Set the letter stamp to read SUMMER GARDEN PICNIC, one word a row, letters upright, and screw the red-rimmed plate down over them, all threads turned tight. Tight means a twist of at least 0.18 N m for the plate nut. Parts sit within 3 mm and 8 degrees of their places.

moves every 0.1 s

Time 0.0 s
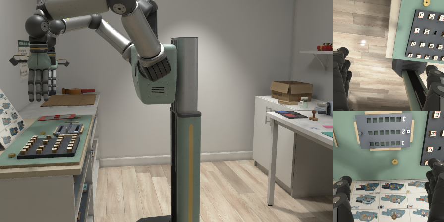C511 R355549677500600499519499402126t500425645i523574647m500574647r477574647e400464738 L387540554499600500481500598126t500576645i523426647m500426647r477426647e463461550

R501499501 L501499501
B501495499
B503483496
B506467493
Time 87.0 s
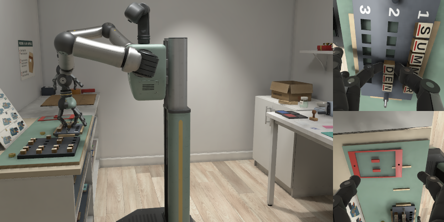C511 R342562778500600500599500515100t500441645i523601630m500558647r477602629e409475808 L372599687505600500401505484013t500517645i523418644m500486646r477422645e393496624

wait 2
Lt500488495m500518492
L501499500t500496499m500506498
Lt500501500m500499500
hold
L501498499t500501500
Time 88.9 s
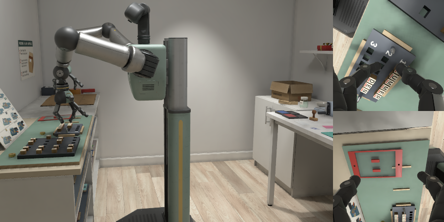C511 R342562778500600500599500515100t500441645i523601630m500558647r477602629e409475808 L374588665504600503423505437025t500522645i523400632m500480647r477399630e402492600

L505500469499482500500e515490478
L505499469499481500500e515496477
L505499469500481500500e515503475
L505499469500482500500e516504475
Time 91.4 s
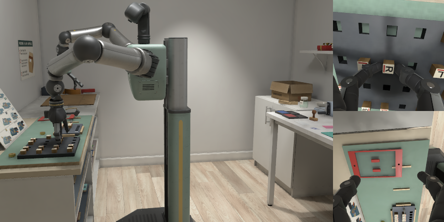C511 R342562778500600500599500515100t500441645i523601630m500558647r477602629e409475808 L380600616499600505516505401017t500518645i523398630m500483647r477397629e429502565

Lt500499500m500501500
Lt500494498i500501501m500509497r500501501
Lt500489495i500504503m500518492r500504504
Lt500484493i500507506m500524488r500507506
Li500507505m500523489r500507506
Li500506505m500523489r500507505
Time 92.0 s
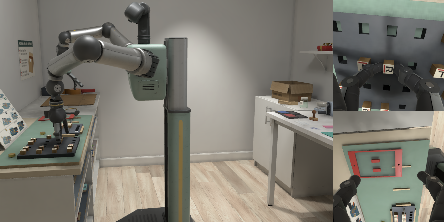C511 R342562778500600500599500515100t500441645i523601630m500558647r477602629e409475808 L380600616499600505516505401013t500516644i523405635m500485646r477404635e429502565

L501495500i500506505r500507505
L501487500i500507504
L501479502500502500500i500505504r500507504
L500474505500507500500i500505503r500506504
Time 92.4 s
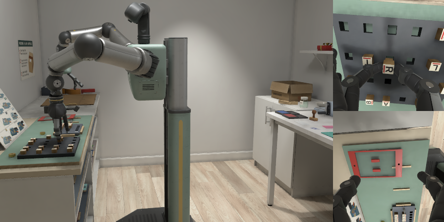C511 R342562778500600500599500515100t500441645i523601630m500558647r477602629e409475808 L380594617499600505513505401013t500516644i523411640m500485646r477412640e430500565

L499475512500512500500i500506503r500506503e495484508
L498480519500516500500i500504502r500505503e488484514
L498488525500518500500i500504502
L498493527500519500500i500504502r500504502
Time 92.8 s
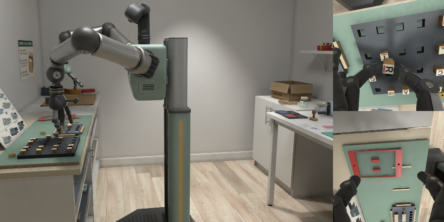C511 R342562778500600500599500515100t500441645i523601630m500558647r477602629e409475808 L379587626500600505489505401013t500516644i523417643m500485646r477417643e426494569

L498496527500519500500
L497498528500519500500
L498500527500518499500i500503501
L498500527501518500500r500502500
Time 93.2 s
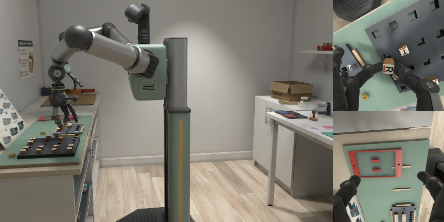C511 R342562778500600500599500515100t500441645i523601630m500558647r477602629e409475808 L377586638502600504462505408013t500516644i523421645m500485646r477420644e418492577

L497499528501519500500e482494522
L497499527500519500500e482493524
L498499527500519500500e483495524
L498500527501518500500e485496523
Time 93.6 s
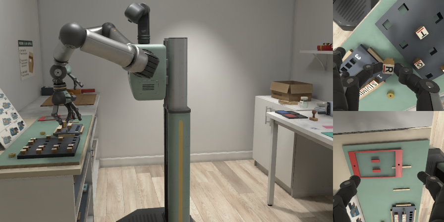C511 R342562778500600500599500515100t500441645i523601630m500558647r477602629e409475808 L376586650504600504437505422013t500516644i523422645m500485646r477422644e410489587

L497499527501518500500e485497524
L497499527500519500500e485497526
L498500527500519500500
L498500527500518501500
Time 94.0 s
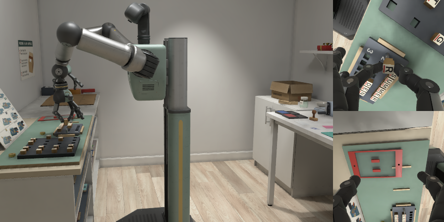C511 R342562778500600500599500515100t500441645i523601630m500558647r477602629e409475808 L374586662504600502418505443013t500516644i523422645m500485646r477422644e404488598

L498499527501519501500
L498499527501519500500
L497501527500518500500
L497504527500519500500
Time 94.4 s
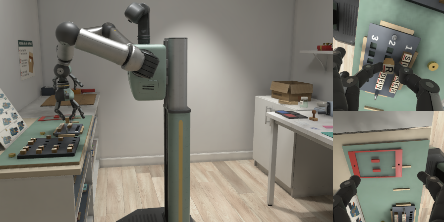C511 R342562778500600500599500515100t500441645i523601630m500558647r477602629e409475808 L373587675505600501405505468013t500516644i523422645m500485646r477422644e400487610

L498508523500516500500
L499514518501512500500
L500516512501507500500e493508516
L501515505
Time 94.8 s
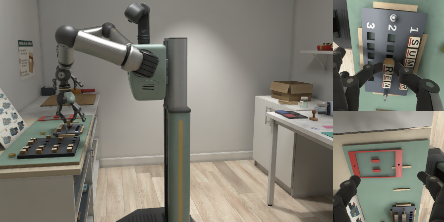C511 R342562778500600500599500515100t500441645i523601630m500558647r477602629e409475808 L372593682505600501402505483013t500516644i523422645m500485646r477422644e396489619

L501510501500501501500
L502505500
L501501499500500500500
L501499499
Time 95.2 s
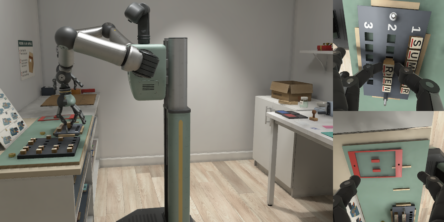C511 R342562778500600500599500515100t500441645i523601630m500558647r477602629e409475808 L372595682505600500401505484013t500516644i523422645m500485646r477422644e395491620

hold
L501499499
L501501499
L501502499
L501502499
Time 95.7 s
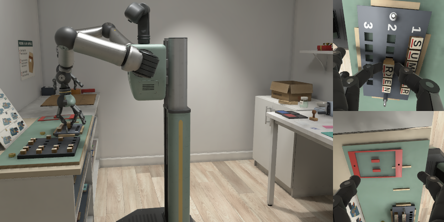C511 R342562778500600500599500515100t500441645i523601630m500558647r477602629e409475808 L372596682505600501401505484013t500516644i523422645m500485646r477422644e395491620

L501502499
L501502499
L501503499
L502504499
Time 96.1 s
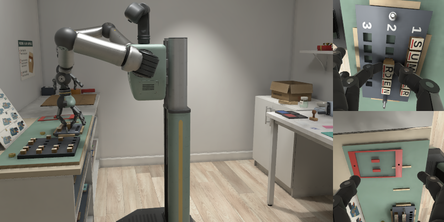C511 R342562778500600500599500515100t500441645i523601630m500558647r477602629e409475808 L372597682505600501401505484013t500516644i523422645m500485646r477422644e395492620

L502505499
L501505499
L501504499
L501503499
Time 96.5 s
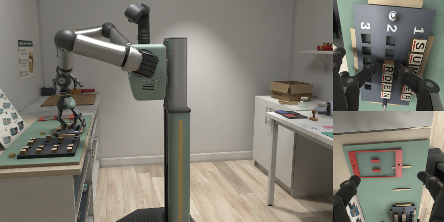C511 R342562778500600500599500515100t500441645i523601630m500558647r477602629e409475808 L372599682505600501401505484013t500516644i523422645m500485646r477422644e394493620

hold
hold
hold
Lt500492497m500512496
Lt500501500m500501500
